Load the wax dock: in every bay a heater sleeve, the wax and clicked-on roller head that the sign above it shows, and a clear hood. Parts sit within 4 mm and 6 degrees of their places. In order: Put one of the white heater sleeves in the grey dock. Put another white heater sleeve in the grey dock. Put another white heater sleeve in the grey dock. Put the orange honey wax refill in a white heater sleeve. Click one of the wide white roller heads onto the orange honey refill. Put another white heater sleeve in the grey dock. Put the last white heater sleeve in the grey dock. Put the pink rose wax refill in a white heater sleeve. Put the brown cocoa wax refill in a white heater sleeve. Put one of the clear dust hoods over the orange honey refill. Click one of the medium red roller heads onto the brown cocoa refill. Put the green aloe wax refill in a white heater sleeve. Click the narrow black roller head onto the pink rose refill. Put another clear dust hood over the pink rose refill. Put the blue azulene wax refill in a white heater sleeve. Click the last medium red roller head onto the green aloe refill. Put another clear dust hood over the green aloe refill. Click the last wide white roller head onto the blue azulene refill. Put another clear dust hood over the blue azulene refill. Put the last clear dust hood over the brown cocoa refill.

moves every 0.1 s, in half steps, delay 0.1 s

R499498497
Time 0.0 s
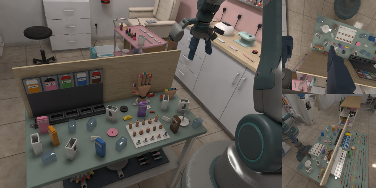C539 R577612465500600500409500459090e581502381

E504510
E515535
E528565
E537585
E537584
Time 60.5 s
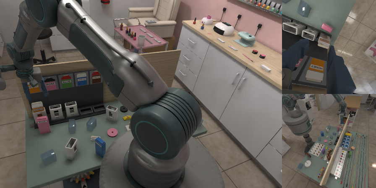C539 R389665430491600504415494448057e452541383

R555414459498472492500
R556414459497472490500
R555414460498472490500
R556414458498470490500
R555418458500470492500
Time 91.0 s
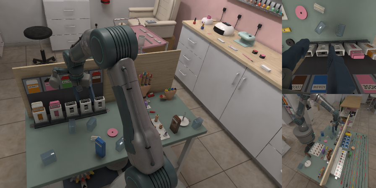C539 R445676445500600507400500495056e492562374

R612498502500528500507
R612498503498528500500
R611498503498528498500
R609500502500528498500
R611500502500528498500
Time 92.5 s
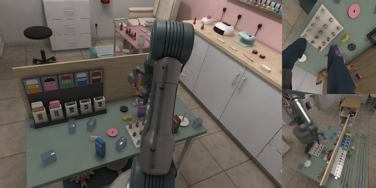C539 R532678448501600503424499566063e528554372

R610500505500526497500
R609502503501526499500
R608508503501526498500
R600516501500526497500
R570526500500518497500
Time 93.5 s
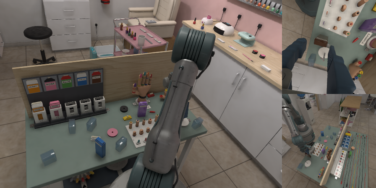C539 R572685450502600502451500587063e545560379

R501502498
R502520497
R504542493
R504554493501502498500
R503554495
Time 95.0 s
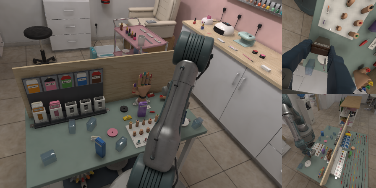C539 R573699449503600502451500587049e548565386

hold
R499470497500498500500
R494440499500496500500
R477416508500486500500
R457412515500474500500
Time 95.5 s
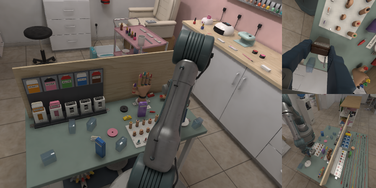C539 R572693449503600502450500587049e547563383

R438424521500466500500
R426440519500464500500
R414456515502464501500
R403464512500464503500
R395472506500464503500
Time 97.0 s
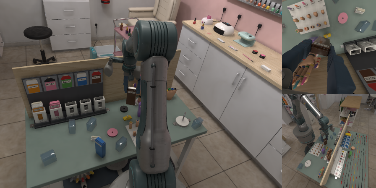C539 R500667460500600504400500509049e516556376

R394488516500464500500
R393488515500462500500
R394488516502462502500
R400492514502466502500
R410500514501468502500
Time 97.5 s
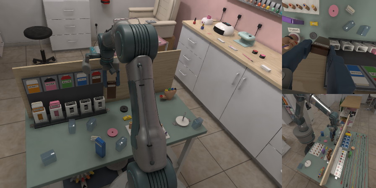C539 R471665465499600503403500475049e504562381

R434516508500478500500
R464526503500488500500
R487518499
R497504497501498503500
hold
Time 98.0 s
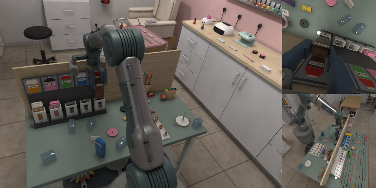C539 R457669468499600503409500459049e496568386

hold
hold
hold
R503504497
R504512495501500498500
R503518497
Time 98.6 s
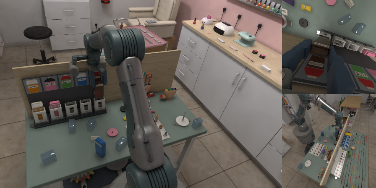C539 R457669468498600503409499458049e497568386

R502522496
R501536498
R501550498
R499562497
R500562496
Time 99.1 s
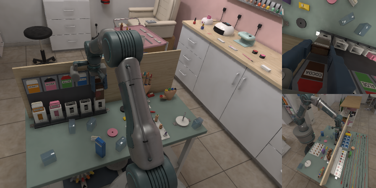C539 R457678468498600503409500458049e495571389

R502550496
R501534498
R501520498
R502512496
hold
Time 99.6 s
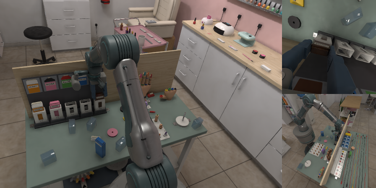C539 R457691468498600503409500458049e493575393

hold
R501498498
hold
R501498498500500500510
R501498498500500500507
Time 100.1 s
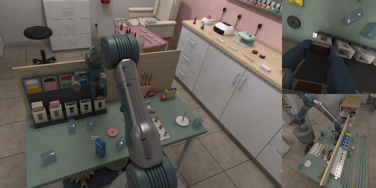C539 R457692468498600503409500458049e493576393

hold
hold
R499494497
R499470497
R502442496
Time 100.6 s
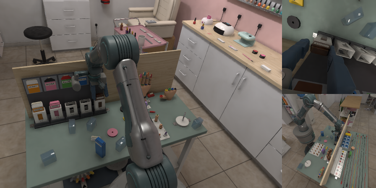C539 R457691468498600503409500458056e493576393

R517428492
R539436491
R573460489500498500500
R598484488500496500500
R611500483500496500500
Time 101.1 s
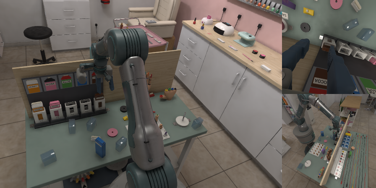C539 R468678466498600503409500458056e499568387

R614506483501496498500
R614506484501496498500
R612506486501496498500
R613506485500496500500
R613508486500496500515
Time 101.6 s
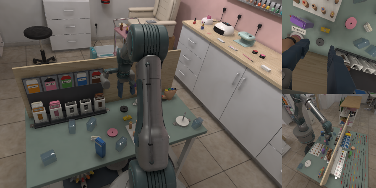C539 R497680463498600504411500454056e513562384

R612508484501496498500
R610508484501496498500
R612508483501496498500
R613510485502496501500
R614510486502496501500
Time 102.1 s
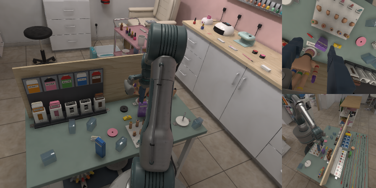C539 R527683460497600505413499451071e526559382

R613510484501496498500
R611510484501496498500
R611510485501496498500
R613510487501496498500
R613510488501496498500
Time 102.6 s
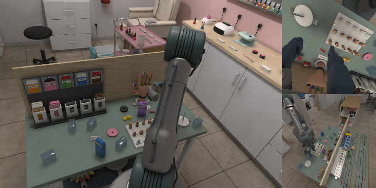C539 R557686456496600505415499447071e539561382

R613512486
R611512486501498498500
R611512486501496498500
R610512485501496498500
R608518485500496500500
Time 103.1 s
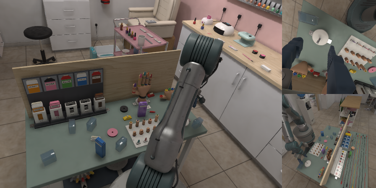C539 R586690453495600506417499444071e554565383

R599524485500496500500
R571532488
R539534493
R514522498
hold
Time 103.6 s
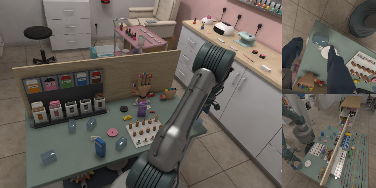C539 R605698451495600506418499442071e567573386

hold
R500496497501500498500
hold
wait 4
R498496499
hold
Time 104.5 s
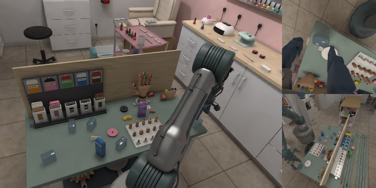C539 R606698451496600506418500442071e567573386

hold
R500498497
hold
R502510494
R506532492
R506548492
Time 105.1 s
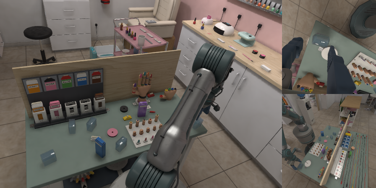C539 R606700451496600506418500442071e567573386

R503552495
R501542496
R501528498
R503514500500500500484
R504504501
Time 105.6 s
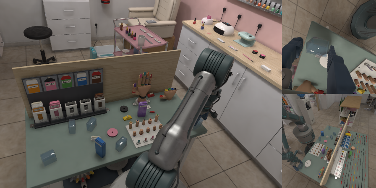C539 R606711450495600506418500442071e570579390

hold
R501496498
hold
hold
R501496498501500498496
hold
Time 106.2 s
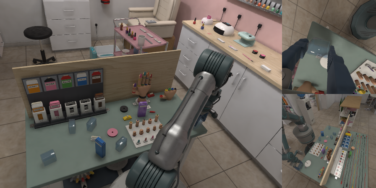C539 R607711450495600506418500442059e571580391

hold
hold
R495470497
R485444494
R456432486500504500500
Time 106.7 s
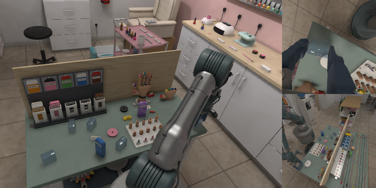C539 R607710450496600506418500442058e570579390

R426440477499508502500
R404450473499510502500
R398460473499510502500
R394468478499508502500
R390472480499506502500
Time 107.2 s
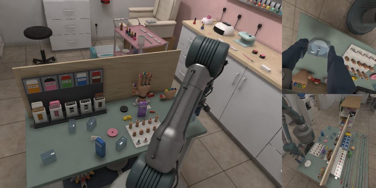C539 R588696446497600506415500448058e557565381

R390474482500506500500
R391474486
R390476487499502502500
R391476490
R390476492501502503500
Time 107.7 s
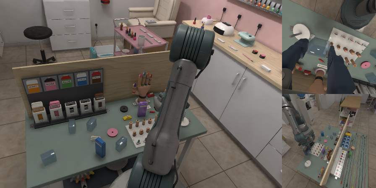C539 R559689442498600506412501452058e541556375

R387478493
R387480494
R387478494
R390478493
R390480494
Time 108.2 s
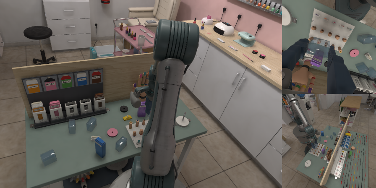C539 R530684441497600506412501453058e528552369

R388480493499502502500
R387480494
R387480495
R388480494501500503500
R388480494
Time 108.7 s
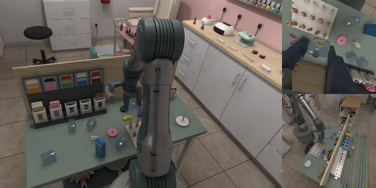C539 R501679439498600506411501454058e517551366

R387480496
R387480496
R386480495499502502500
R386480493
R386480494
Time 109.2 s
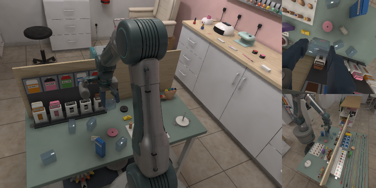C539 R472675438497600506411501455058e507553365

R388482495501500503500
R388482495
R388482495
R386482495
R387482493502502501500
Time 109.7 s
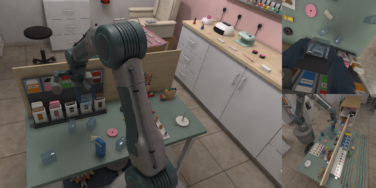C539 R442670437497600506411500455058e494557367

R389482494
R389482494
R389482495499500502500
R390484493
R390484493501502503500
